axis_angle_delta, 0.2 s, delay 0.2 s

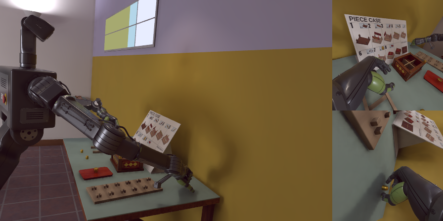R 585 -511 16, 63 -32 -70, 45 89 0, 18, tips 15 24 124, 16 70 126, 7 43 75, -10 40 66, -21 39 59. L 513 118 138, -38 -60 -70, -83 56 -3, 34, tips 15 -22 125, 23 -71 126, 6 -71 126, -10 -40 66, -22 -39 60. Base. Camera -259 -1228 535, 66 73 -15, 75 -66 10

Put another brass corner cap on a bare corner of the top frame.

right position: 0.0 0.0 0.0; rotation: -0.43 0.68 -0.59 0.1; gripper: 1.1; thumb: 0.0 0.4 0.0; index: 0.0 -0.6 0.0; middle: 0.0 0.0 0.0; ring: 0.0 0.0 0.0; little: 0.0 0.0 -0.1
left position: 0.0 0.0 0.0; rotation: -1.00 0.01 0.06 0.1; thumb: 0.0 0.1 0.0; index: 0.0 0.0 0.0; middle: 0.0 0.0 0.0; ring: 0.0 0.0 0.0; little: 0.0 0.0 0.0
base: 0.0 0.0 0.0
